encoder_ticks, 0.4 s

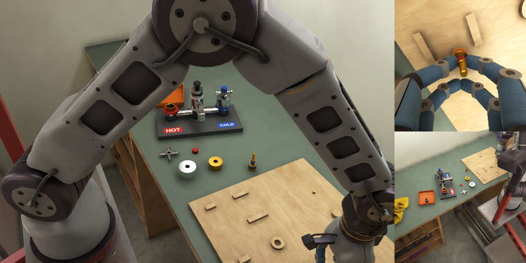R joints 35 36 105 0 39 -104, 737 -313 50, -1 0 -100, 35 94 0, 6, tips 18 -9 146, 18 13 146, -18 5 145, -18 -5 145. Torso joints 393. Base. Camera 348 -484 690, 34 69 -64, 90 -44 -1
2445,2460,3246,2047,2490,863,6,18,-9,146,18,13,146,-18,5,145,-18,-5,145,393,0,0,2048

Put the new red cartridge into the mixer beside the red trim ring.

2400,2384,3297,2047,2515,909,0,18,11,135,18,-17,129,-18,-22,128,-18,22,128,393,0,0,2048
